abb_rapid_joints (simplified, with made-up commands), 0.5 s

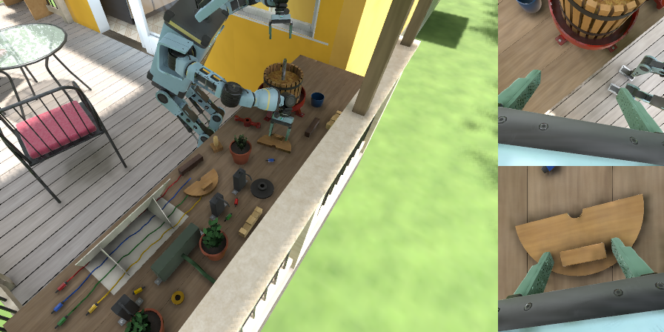R joints 103 22 -91 54 -119 95 134, 625 -304 37, -7 -47 -88, -99 15 0, 84. L joints 128 63 -81 108 -71 81 -24, 501 256 315, 14 -40 -90, -94 -33 0, 110. Torso joints 379. Base. Camera 759 -1430 1168, -16 60 -78, 97 26 0
T_ROB_R: MoveAbsJ [103.0,21.6,-91.1,54.3,-119.0,95.4,133.9], v10, fine, tool0;
T_ROB_R: g_MoveTo 84.0;
T_ROB_L: MoveAbsJ [127.8,62.7,-81.2,107.5,-70.6,81.4,-23.6], v10, fine, tool0;
T_ROB_L: g_MoveTo 110.0;
Set_torso [378.8];
Set_base [0.0,0.0,0.0];

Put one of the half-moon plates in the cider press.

T_ROB_R: MoveAbsJ [102.9,21.6,-91.1,54.3,-119.0,95.3,133.8], v10, fine, tool0;
T_ROB_R: g_MoveTo 47.0;
Set_base [0.0,-0.1,0.0];
